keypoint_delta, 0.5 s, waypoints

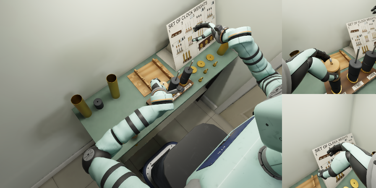R 264 545 594, -74 65 19, 25 0 97, 58, tips 12 4 104, 20 75 106, 5 75 105. L 113 662 378, 45 82 35, 62 0 -79, 38, tips 13 -13 105, 20 -64 105, 6 -64 105. Base. Camera 866, 2 89 46, 100 -2 0

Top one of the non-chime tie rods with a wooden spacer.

R500500500499500496501500505t500499500i500500499m500500500 L493502495516499482489500518t500511500i500489500m500489500 B500500500
